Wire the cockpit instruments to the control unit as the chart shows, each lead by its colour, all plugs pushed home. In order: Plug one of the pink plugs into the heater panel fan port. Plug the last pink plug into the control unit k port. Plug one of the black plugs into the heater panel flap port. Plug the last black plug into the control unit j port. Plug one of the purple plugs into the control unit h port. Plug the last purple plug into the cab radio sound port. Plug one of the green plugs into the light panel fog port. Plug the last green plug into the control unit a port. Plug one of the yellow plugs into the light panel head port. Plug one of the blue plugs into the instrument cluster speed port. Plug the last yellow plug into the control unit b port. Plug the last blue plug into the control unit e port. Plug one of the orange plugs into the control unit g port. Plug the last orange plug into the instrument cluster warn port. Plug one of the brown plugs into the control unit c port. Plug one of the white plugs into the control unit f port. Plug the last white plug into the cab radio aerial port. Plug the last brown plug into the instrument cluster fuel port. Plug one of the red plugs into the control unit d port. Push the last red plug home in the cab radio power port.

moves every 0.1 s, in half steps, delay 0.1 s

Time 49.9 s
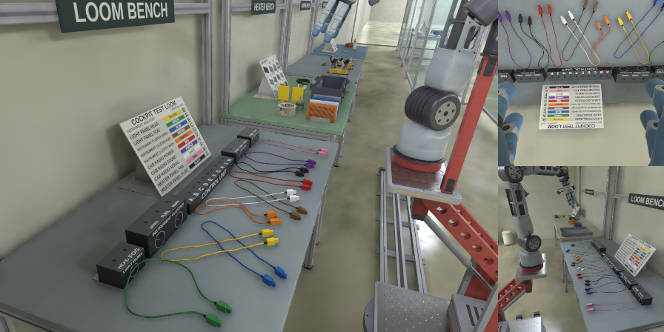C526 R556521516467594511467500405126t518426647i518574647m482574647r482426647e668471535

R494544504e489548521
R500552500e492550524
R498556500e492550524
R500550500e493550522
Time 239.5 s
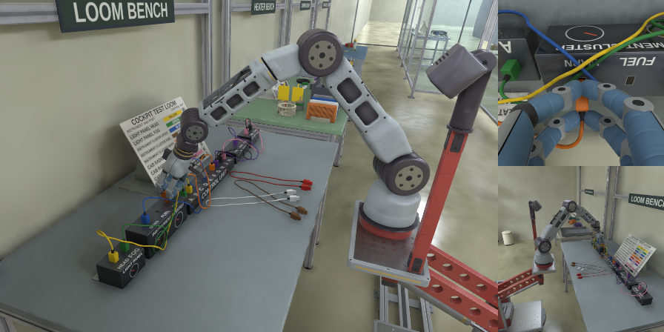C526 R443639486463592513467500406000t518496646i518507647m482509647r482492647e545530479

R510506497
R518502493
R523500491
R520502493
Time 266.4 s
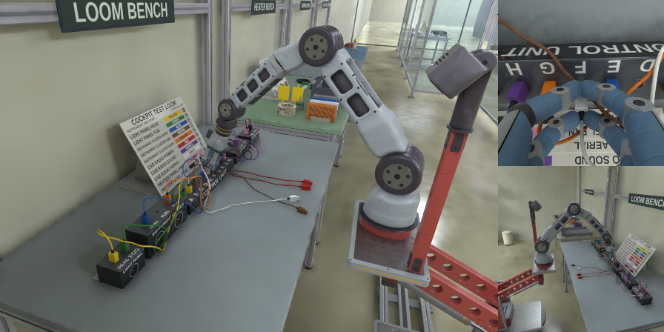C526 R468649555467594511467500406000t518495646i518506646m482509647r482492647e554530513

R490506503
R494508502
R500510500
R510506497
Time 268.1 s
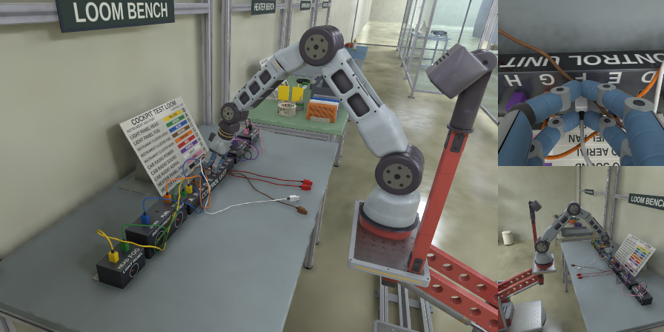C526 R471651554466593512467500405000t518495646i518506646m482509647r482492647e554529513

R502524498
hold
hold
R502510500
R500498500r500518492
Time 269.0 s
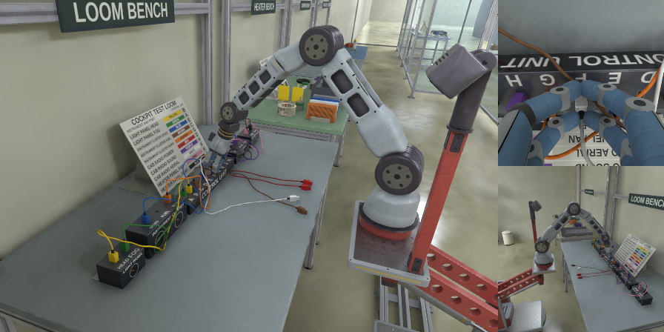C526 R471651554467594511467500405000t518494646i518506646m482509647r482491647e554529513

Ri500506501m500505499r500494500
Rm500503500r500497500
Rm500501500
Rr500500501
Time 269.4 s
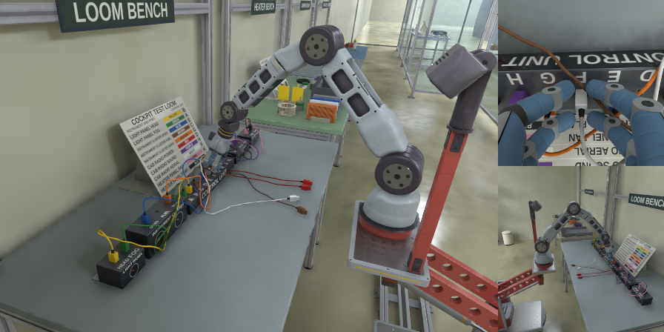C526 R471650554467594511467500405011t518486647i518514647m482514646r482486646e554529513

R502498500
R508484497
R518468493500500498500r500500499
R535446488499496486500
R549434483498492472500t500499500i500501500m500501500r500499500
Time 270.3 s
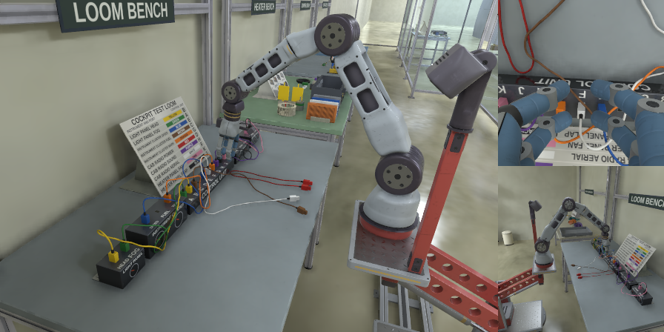C526 R487634549492599507476505403023t518480647i518519647m482519647r482481646e563521508

R568486476495488460500i500508500
R568494476497488460500
R566504476497488460500
R566510476495490460500
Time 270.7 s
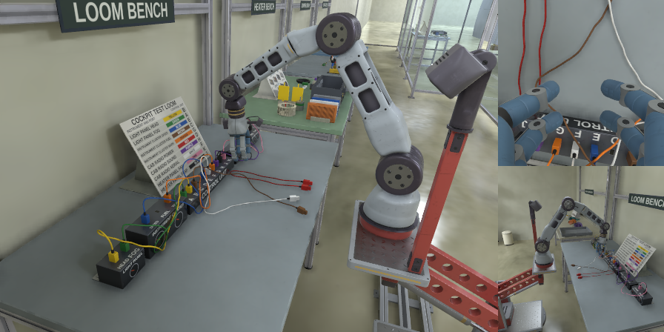C526 R502631544518598505486508401042t518471647i518528647m482528647r482472647e563520505

R566516478495490460500
R566518478497488460500
R566522476497488460500
R566526476497488460500
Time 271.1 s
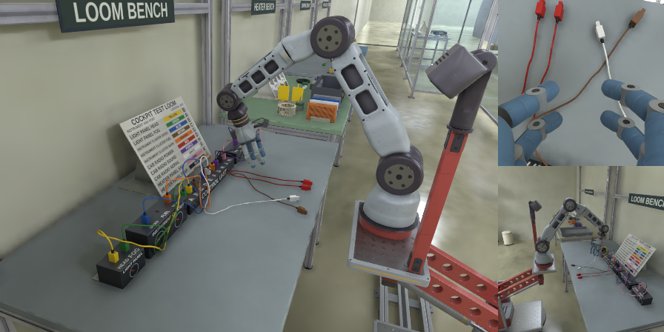C526 R516634539545589505496507400042t518471647i518529647m482529647r482471647e559523505

R566530476497488460500
R568532476497488460500
R570536475495490462500
R570542475496490464500
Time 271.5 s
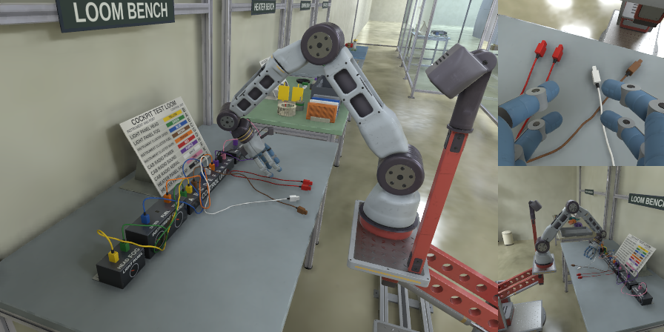C526 R531639534567574507506505400042t518471647i518529647m482529647r482471647e553527504

R562546478496490468500
R551546481498492474500
R533536488499496484500
R518526493
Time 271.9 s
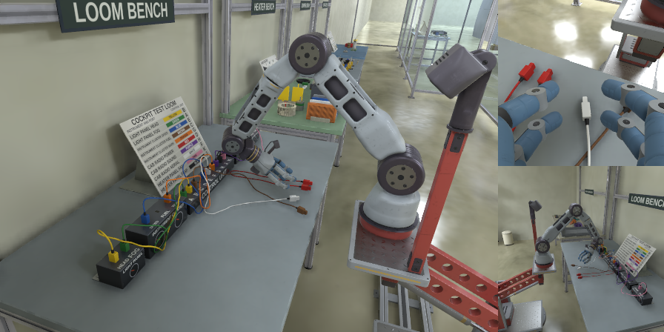C526 R543648530581558510513500401042t518471647i518529647m482529647r482471647e545534505

hold
hold
R500500500
hold
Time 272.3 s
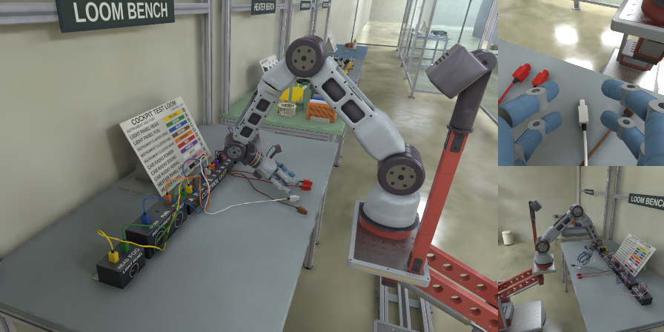C526 R545651529581557511513500401042t518471647i518529647m482529647r482471647e543536505

R500502500t500503500i500498500m500498500r500502500
R498516498500498500500t500506500i500495500m500495500r500505500
R496532496500496500500t500509500i500491500m500492500r500508500
R496548494500494500500t500506500i500489500m500490500r500510500
R500556496500492500500t500506500i500495500m500495500r500505500
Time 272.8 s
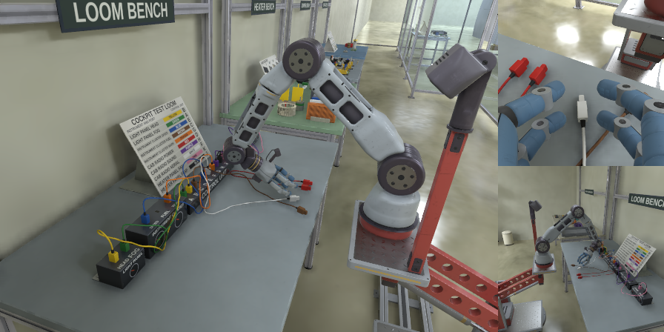C526 R544655529581557512515500401029t518478647i518523647m482523647r482477647e541538505

R502548498t500505500i500495500m500495500r500505500
R504532500t500504499i500496499m500496499r500503499
R506514500t500507497i500490497m500490497r500510497
R506504500t500503500i500498500m500498500r500502500
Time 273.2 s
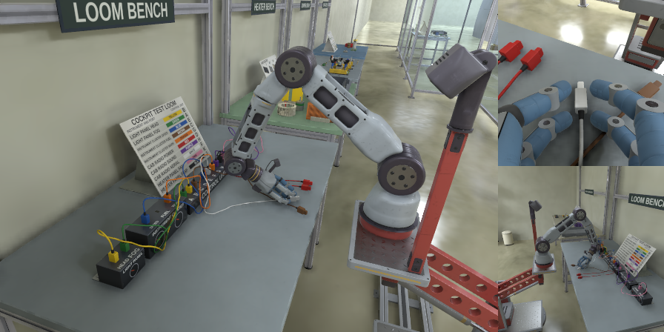C526 R545664528581557514518500402016t518484646i518516646m482517646r482483646e536544505

R504500500t500503501i500497501m500497501r500503501
Rt500502502i500498502m500498502r500501502
Rt500504501i500496501m500497501r500503501
Rt500505500i500495500m500495500r500505500
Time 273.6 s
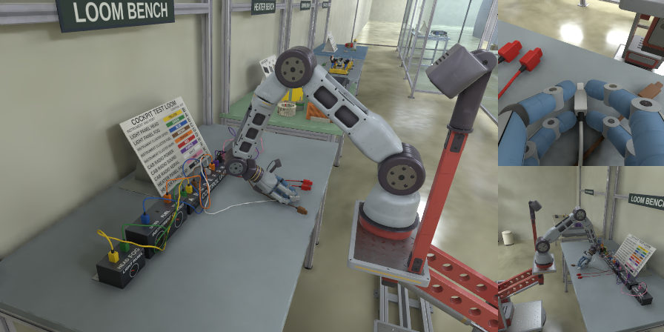C526 R545664528581557514518500402007t518488647i518512647m482512647r482487647e536544506

Rt500506500i500494500m500494500r500505500
Rt500505500i500494500m500494500r500506500
Rt500502499i500497499m500497499r500503499
Rt500508496i500489495m500489495r500512495
Rt500512494i500483492m500482492r500518492
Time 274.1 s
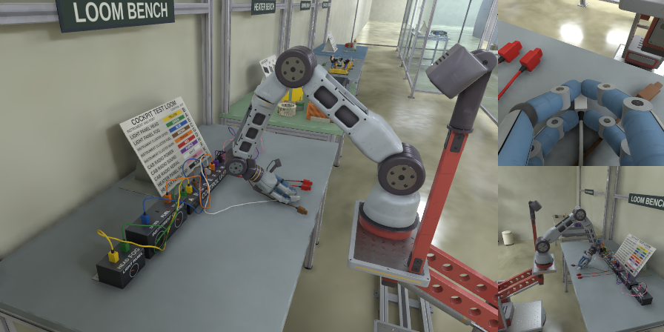C526 R545663528581557514518500402000t518493647i518507647m482509648r482490647e536544505

R500500500t500514494i500481491m500480491r500520491
R500492500t500513494i500482491r500519491
R498482500
R496470500
R494464500
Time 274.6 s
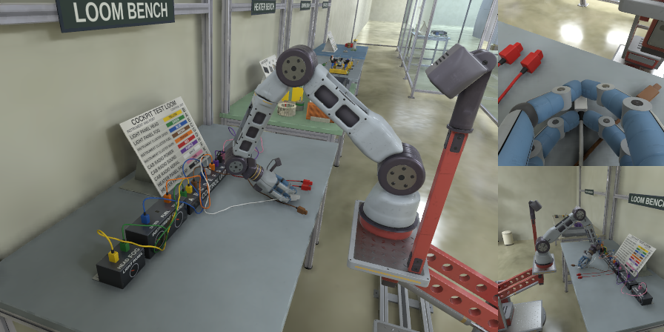C526 R545662528581557514518500402000t518495647i518506647m482508647r482491647e537542505

R494468498
R496478498
R498490500
hold
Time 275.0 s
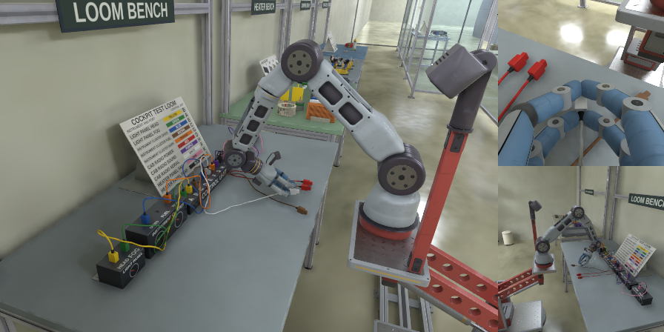C526 R544656528581557514518500402000t518495647i518506647m482508647r482491647e540539504

hold
hold
R497486508500502504500
R493470520499502508500
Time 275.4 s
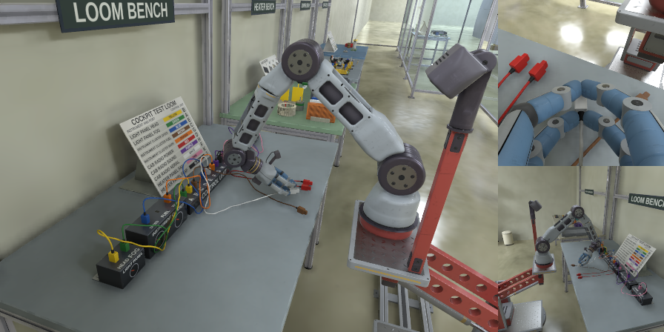C526 R544655528581557514517500402000t518495647i518506647m482508647r482491647e540539504

R487450541501504516500
R482442563503508522500
R479440581502510526500
R476450591502510528500
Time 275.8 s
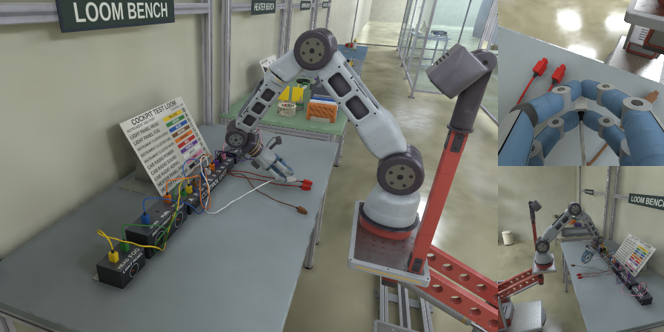C526 R541645538573567511513503401000t518495647i518506647m482508647r482491647e549531507

R473458596502510530500
R473464598504510532500
R473472600504510534500
R475478603504512534500
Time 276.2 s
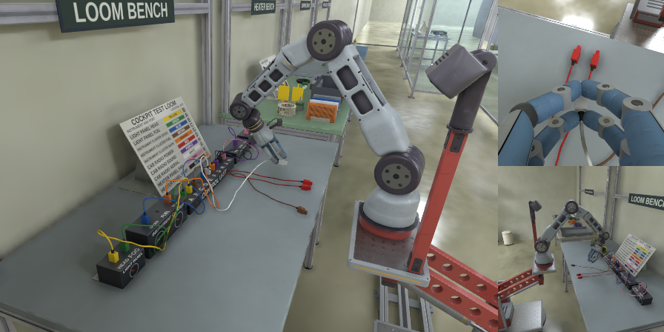C526 R535637558557581508504506400000t518495647i518506647m482508647r482491647e559526514

R475482603504512534500
R475482601504512536500
R473482600504510536500
R473482600504510536500
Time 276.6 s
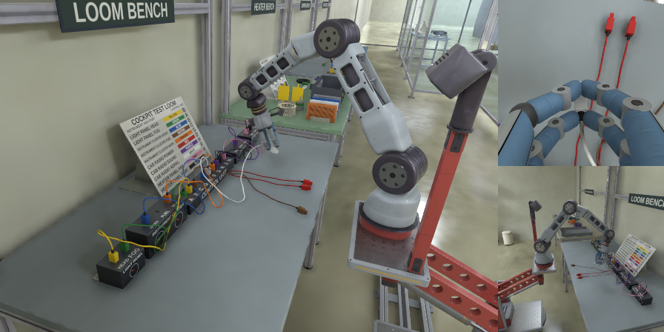C526 R529633579536593505493508401000t518495647i518506647m482508647r482491647e566525522

R471484600504512536500
R471486600504512536500
R467488600504512536500
R465488600504512536500
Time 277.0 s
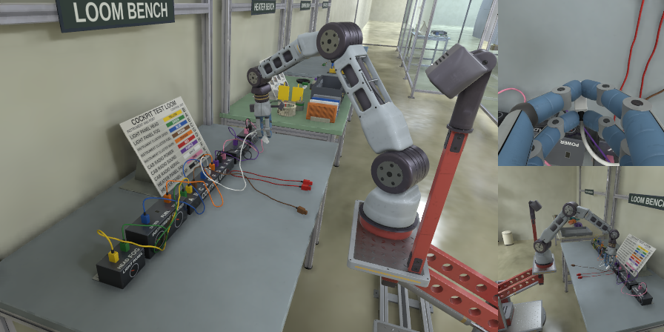C526 R523631600512599505483507402000t518495647i518506647m482508647r482491647e571527531

R461494600504512534500
R457498597504510534500
R450504593504510532500
R444510588502510530500
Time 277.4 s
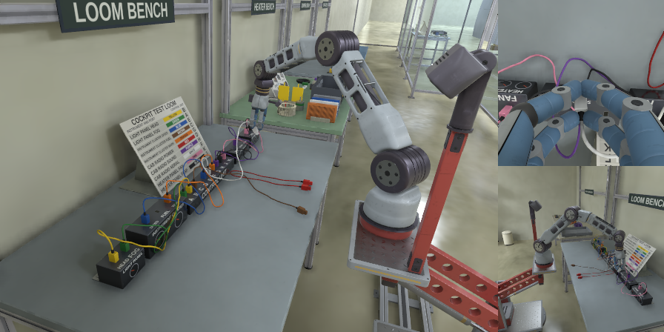C526 R514629621488599507474504404000t518495647i518506647m482508647r482491647e572534541

R441518576502508526500
R441524566502508524500
R447530547
R456534529501502508500
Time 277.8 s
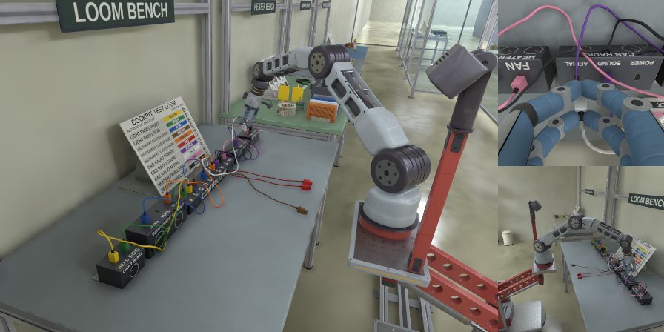C526 R502633636472595510467500405000t518495647i518506647m482508647r482491647e569547552

R469526514
R482518507
hold
hold
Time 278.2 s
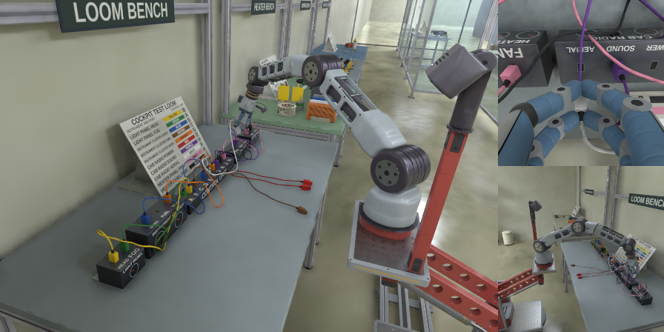C526 R496638639470595510467500405000t518495647i518506647m482508647r482491647e565555556

R500500500
hold
R500500500
hold
R502502500
R506510502501500508500
